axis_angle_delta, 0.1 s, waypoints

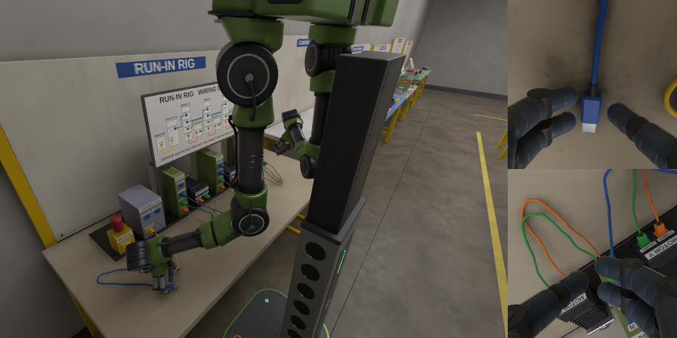R 345 -447 244, 41 8 -91, 41 88 26, 6, tips 0 -12 146, 12 11 146, -12 11 147. L 300 354 25, -11 -6 -99, 51 -86 0, 24, tips 0 21 145, 12 -20 146, -12 -20 146. Base. Camera -254 650 843, 50 -71 -50, -80 -59 5

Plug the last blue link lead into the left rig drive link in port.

right rotation: 0.01 0.99 0.16 0.4; gripper: 0.6; thumb: 0.0 0.0 0.0; index: 0.0 0.0 0.1; middle: 0.0 0.0 -0.1
left position: 0.0 0.0 -0.8; rotation: 0.44 -0.90 0.01 0.1; gripper: 1.6; thumb: 0.0 -0.4 0.0; index: 0.0 0.4 0.0; middle: 0.0 0.4 0.0
base: 0.0 0.0 0.0
